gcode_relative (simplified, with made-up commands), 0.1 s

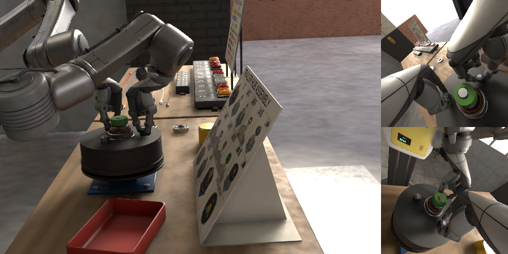R 651 4 139, 0 2 -100, -68 73 1, 5, tips 16 36 134, 17 67 135, 7 47 70, -11 45 62. L 563 54 139, 0 -1 -100, -43 -90 1, 5, tips 16 -35 134, 17 -66 135, 7 -47 71, -11 -44 63. Base. Camera 789 -1104 487, -2 95 -30, 100 1 -4

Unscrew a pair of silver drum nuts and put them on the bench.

T1 G91 G1 X-0.3 Y0.6 Z0.0 A0.0 B-0.1 C0.3 S5.7
T2 G91 G1 X-0.4 Y0.2 Z0.3 A0.0 B0.0 C0.0 S5.4
T2 M100 (thumb) 0.0 2.1 0.0
